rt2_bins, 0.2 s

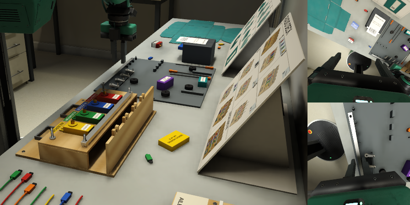R 421 -164 52, 0 0 -100, 96 -29 0, 21. L 562 111 319, 0 0 -100, 0 -100 0, 110. Base. Camera 525 -1298 431, 2 90 -43, 100 0 3

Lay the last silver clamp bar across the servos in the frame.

0 128 126 127 128 128 128 206 128 128 128 128 128 128 0 128 128 128
